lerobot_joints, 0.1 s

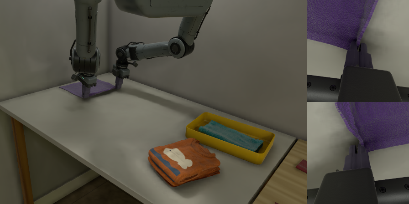R joints 14 1 -17 66 -10 -67 -74, 527 -138 26, 21 4 -98, 96 18 21, 3. L joints 11 -2 -30 69 11 -70 -60, 489 77 26, 21 4 -98, -96 -18 -21, 4. Torso joints 608. Base. Camera -808 628 612, 73 -56 -40, -59 -81 6
{"right_j1.pos": 14.1, "right_j2.pos": 1.5, "right_j3.pos": -16.8, "right_j4.pos": 66.0, "right_j5.pos": -10.4, "right_j6.pos": -66.8, "right_j7.pos": -73.9, "right_grip.pos": 3, "left_j1.pos": 11.2, "left_j2.pos": -1.5, "left_j3.pos": -29.5, "left_j4.pos": 69.2, "left_j5.pos": 10.6, "left_j6.pos": -70.1, "left_j7.pos": -59.9, "left_grip.pos": 5, "t1.pos": 608.4, "forward.pos": 0.0, "left.pos": 0.0, "turn_left.pos": 0.0}

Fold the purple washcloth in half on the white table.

{"right_j1.pos": 11.2, "right_j2.pos": 2.5, "right_j3.pos": -16.9, "right_j4.pos": 70.6, "right_j5.pos": -10.4, "right_j6.pos": -66.1, "right_j7.pos": -73.5, "right_grip.pos": 0, "left_j1.pos": 9.5, "left_j2.pos": 0.3, "left_j3.pos": -32.6, "left_j4.pos": 72.6, "left_j5.pos": 12.7, "left_j6.pos": -69.7, "left_j7.pos": -59.0, "left_grip.pos": 7, "t1.pos": 608.6, "forward.pos": 0.1, "left.pos": 0.0, "turn_left.pos": 0.0}
